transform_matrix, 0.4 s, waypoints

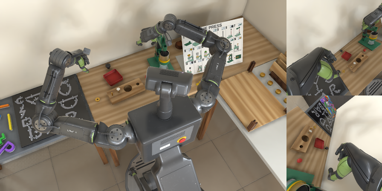R 520 -142 291, 34 -5 -94, 24 97 4, 33, tips 16 12 115, 16 77 110, 6 44 74, -10 40 66, -22 39 60. L 398 226 411, -6 -25 -97, -96 26 -1, 35, tips 16 -21 125, 21 -72 125, 5 -72 125, -13 -72 122, -27 -75 109. Base. Camera -429 274 1309, 52 -21 -83, -41 -91 -3
right matrix: -0.908 0.242 0.343 0.520 0.241 0.969 -0.045 -0.142 -0.343 0.041 -0.938 0.291; gripper: 0.033; thumb: 0.016 0.012 0.115; index: 0.016 0.077 0.110; middle: 0.006 0.044 0.074; ring: -0.010 0.040 0.066; little: -0.022 0.039 0.060
left matrix: -0.257 -0.964 -0.061 0.398 -0.932 0.264 -0.249 0.226 0.256 -0.008 -0.967 0.411; gripper: 0.035; thumb: 0.016 -0.021 0.125; index: 0.021 -0.072 0.125; middle: 0.005 -0.072 0.125; ring: -0.013 -0.072 0.122; little: -0.027 -0.075 0.109
base: 0.000 0.000 0.000

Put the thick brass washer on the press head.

right matrix: -0.888 0.375 0.267 0.511 0.376 0.925 -0.050 -0.059 -0.266 0.056 -0.962 0.237; gripper: 0.027; thumb: 0.016 0.019 0.106; index: 0.016 0.074 0.107; middle: 0.006 0.044 0.075; ring: -0.010 0.040 0.067; little: -0.021 0.039 0.060
left matrix: -0.257 -0.964 -0.061 0.398 -0.931 0.264 -0.250 0.226 0.257 -0.008 -0.966 0.411; gripper: 0.036; index: 0.021 -0.073 0.125; middle: 0.004 -0.072 0.125
